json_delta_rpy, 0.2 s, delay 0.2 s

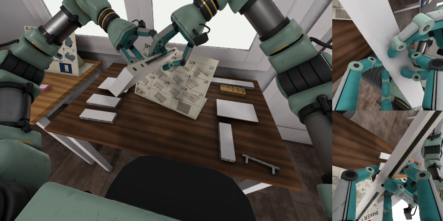R 457 124 354, -25 65 -72, 18 76 63, 45, tips 0 -31 147, 25 15 147, -27 15 147. L 448 148 333, -22 -77 -60, 24 -64 73, 44, tips 0 55 146, 15 -11 144, -10 -12 144. Base. Head 13 48. Camera 103 20 529, 65 15 -75, 23 -97 0

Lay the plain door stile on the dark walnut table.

{"right": {"position": {"x": 0.1, "y": -0.1, "z": 0.7}, "rotation": {"roll": 0.0, "pitch": -0.5, "yaw": -1.2}, "grip": 0.32}, "left": {"grip": 0.20, "index": {"index_x": 1.4, "index_y": -0.9, "index_z": 0.5}}}
